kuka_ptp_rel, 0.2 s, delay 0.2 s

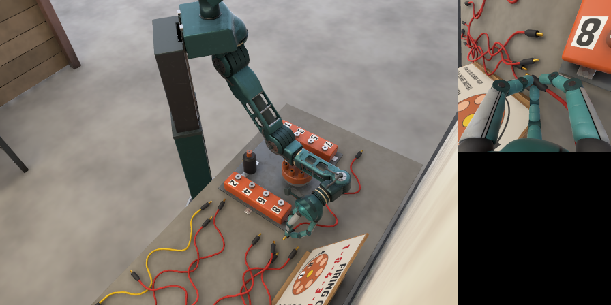R joints 56 38 57 -81 -102 -93, 175 -496 60, -60 -26 -76, 70 30 -65, 11, tips 0 -12 153, 16 9 152, -10 6 149. Torso joints 633. Base. Camera -44 -1027 1180, 5 64 -77, 98 -17 -8

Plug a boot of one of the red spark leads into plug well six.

PTP_REL {A1 -2.84, A2 -1.68, A3 3.77, A4 -0.18, A5 -0.21, A6 -1.90}
GRIP(0.0)
